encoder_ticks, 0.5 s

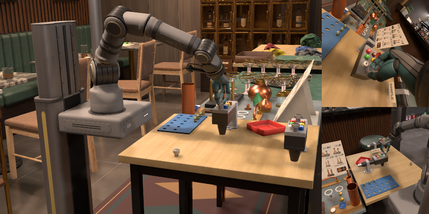R joints 47 37 49 90 11 55 -82, 518 16 143, 0 0 -100, 34 94 0, 15, tips 12 25 105, 20 53 105, 5 52 105. Torso joints 519. Base. Camera 857 -1340 488, -38 89 -25, 92 38 -3
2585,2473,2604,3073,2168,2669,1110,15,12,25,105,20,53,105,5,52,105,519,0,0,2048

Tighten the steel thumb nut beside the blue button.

2280,2183,2283,3357,2053,2249,1960,0,16,38,101,19,48,104,5,48,104,519,0,0,2048
